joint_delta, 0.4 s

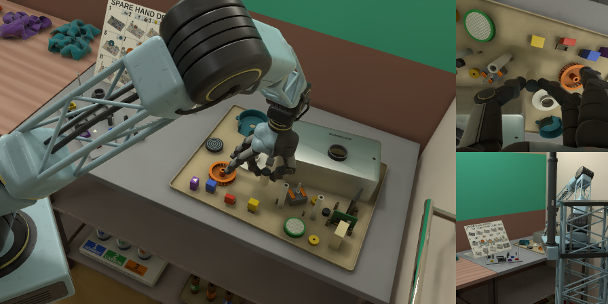R joints 24 47 40 103 -38 46 -101, 715 65 934, -2 3 -100, -73 69 3, 21, tips 0 -23 175, 30 99 175, 0 21 178, -30 99 175. Torso joints 552. Base. Camera 196 -561 1823, 37 59 -72, 89 -44 9

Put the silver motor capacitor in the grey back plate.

R493438535518545536522485t500507497i500499501m500489495r500499501 B500500500
